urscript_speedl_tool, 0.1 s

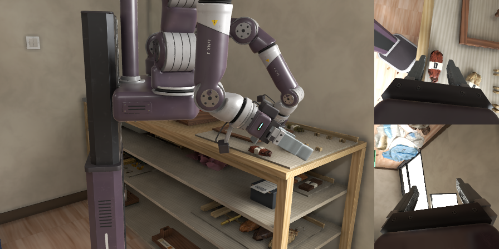R 241 223 695, 87 50 2, -3 2 100, 94. L 285 365 1224, -34 82 47, 81 0 59, 54. Base. Camera 1277, 0 25 97, 100 -1 0

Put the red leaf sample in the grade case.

speedl(in_tool([0.000, 0.000, 0.000, 0.00, 0.00, 0.00]), a=5) # right
rq_move(0) # right
speedl(in_tool([-0.031, 0.001, 0.027, 0.00, 0.00, 0.00]), a=5) # left
rq_move(108) # left
set_base([0.000, 0.000, 0.00])
